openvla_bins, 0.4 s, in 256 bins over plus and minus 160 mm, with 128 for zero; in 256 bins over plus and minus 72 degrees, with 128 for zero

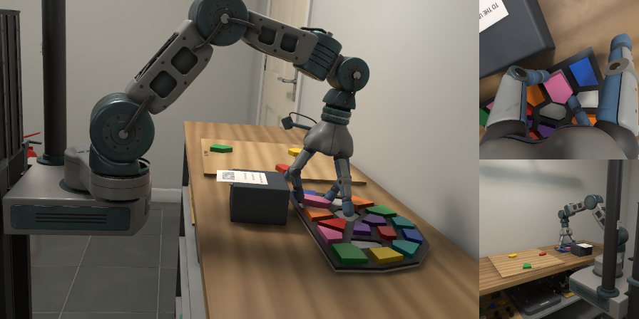R 161 75 1019, -22 96 20, 88 11 46, 56, tips 0 -37 158, 114 0 147, 0 38 157, -114 0 146. Base. Camera 359, 9 -96 -26

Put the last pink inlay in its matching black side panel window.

128 128 128 128 128 128 99 128 122 129 128 128 128 128 135 129 128 128 128 128 128 128
